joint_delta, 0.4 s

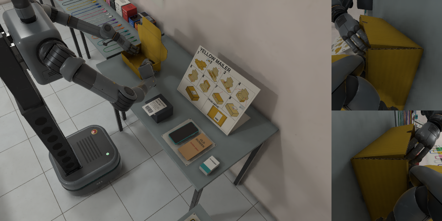R joints 35 49 -67 82 -60 10 57, 597 -75 37, 72 7 -69, -7 100 3, 30, tips 16 23 124, 26 70 125, 6 70 125, -15 70 121. L joints 24 55 -54 85 -59 15 51, 589 151 39, 72 -3 -69, 2 100 -3, 30, tips 17 -24 124, 26 -70 125, 6 -70 125, -15 -70 121. Torso joints 717. Base. Camera -12 -1083 1125, 35 50 -79, 83 -56 1

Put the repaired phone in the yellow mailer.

R316520671656502477384506t500496500i501504500m500504500r499504500 L303490676651532475370507t500505500i501496500m500496500r499496500 B500500500
